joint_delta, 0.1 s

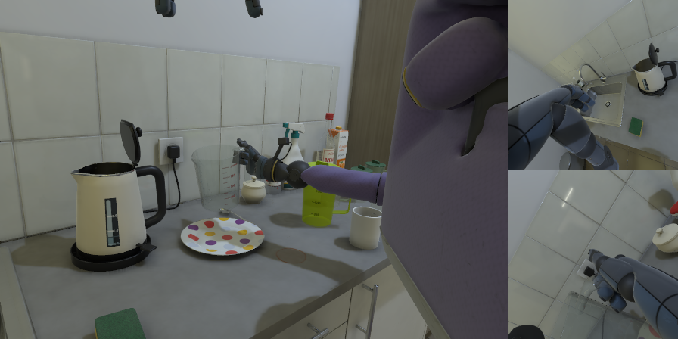R joints -3 14 23 87 25 1 91, 491 -518 220, 97 23 12, 25 -96 -16, 0, tips 59 81 68, 26 20 53, 7 20 53. L joints 110 7 -83 94 73 -96 86, 444 -41 507, 0 0 -100, -100 0 0, 83, tips 17 11 104, 26 -92 107, 7 -92 107. Torso joints 586. Camera 357 374 429, 6 -96 -26, -100 -8 5

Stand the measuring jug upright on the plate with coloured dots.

R483525449398540647548500t500500500i500504497m500503493
